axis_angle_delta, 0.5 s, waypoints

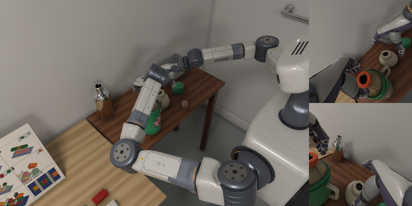R 667 -125 178, 9 39 -92, 98 14 15, 96, tips 15 -20 119, 21 114 120, 3 114 121, -12 115 117, -28 112 97. L 616 27 235, 0 0 -100, -98 21 0, 63, tips 15 -8 124, 21 -85 125, 4 -86 125, -12 -87 121, -28 -89 109. Base. Camera 8 562 1010, 51 -48 -72, -71 -70 -3

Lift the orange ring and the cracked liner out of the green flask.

right position: -3.9 1.3 4.5; rotation: 0.86 -0.07 -0.51 30.3; thumb: 0.0 0.0 0.0; index: 0.0 0.0 0.0; middle: 0.0 0.0 0.0; ring: 0.0 0.0 0.0; little: 0.0 0.0 0.0
left position: 0.0 0.0 -1.0; gripper: 6.4; thumb: 0.0 0.1 0.0; index: 0.0 -0.1 0.0; middle: 0.0 0.0 0.0; ring: 0.0 0.0 0.0; little: 0.0 0.0 0.0
